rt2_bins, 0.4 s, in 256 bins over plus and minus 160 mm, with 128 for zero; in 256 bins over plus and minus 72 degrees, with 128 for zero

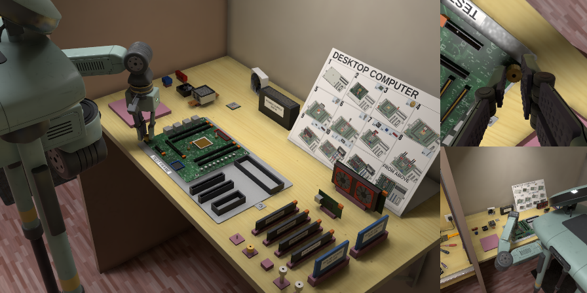R 488 147 895, 1 0 -100, -62 78 0, 16. Base. Camera -71 -976 1761, 48 65 -60, 80 -59 0

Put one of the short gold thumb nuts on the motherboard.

0 127 128 128 128 128 50 189 128 128 128
